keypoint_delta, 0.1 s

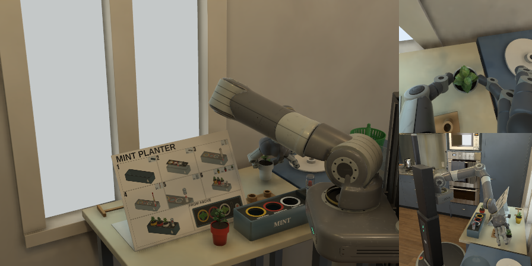R 234 981 2152, -16 80 57, 96 0 28, 51, tips 0 -38 175, 30 112 167, 0 36 177, -30 112 167. Base. Camera 1060, 0 37 93, 100 1 0

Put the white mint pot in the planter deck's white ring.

R498472471521499509494500495t500526492i500492505m500463486r500492505 B500500500
